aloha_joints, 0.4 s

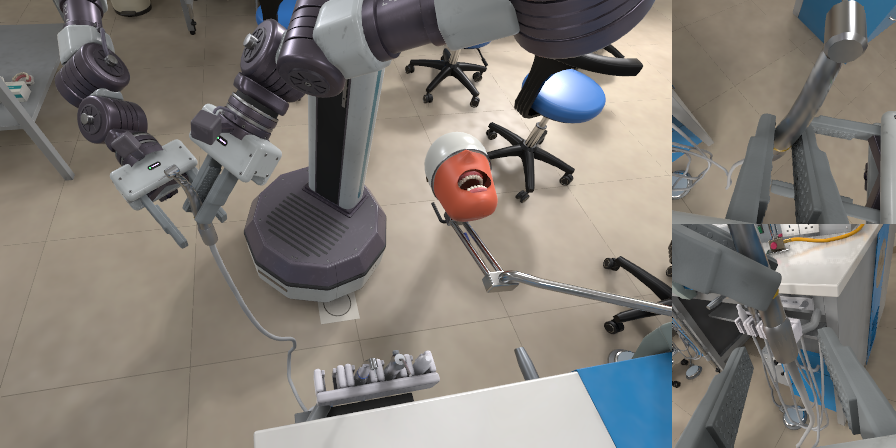R joints 46 14 -83 69 -11 18 -138, 521 173 906, 17 95 -26, 98 -17 0, 56. L joints 79 47 -121 123 -11 -64 117, 531 183 953, 73 -9 -67, -12 -99 0, 16. Torso joints 833. Camera 671 483 1364, -49 -29 -82, -58 82 5
[1.379, 0.819, -2.118, 2.149, -0.198, -1.117, 2.043, 0.15, 0.801, 0.249, -1.450, 1.198, -0.198, 0.310, -2.401, 0.53, 0.833]

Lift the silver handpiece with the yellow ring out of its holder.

[1.370, 0.738, -2.074, 2.155, -0.357, -1.179, 2.209, 0.00, 0.801, 0.248, -1.450, 1.201, -0.198, 0.306, -2.401, 0.53, 0.833]
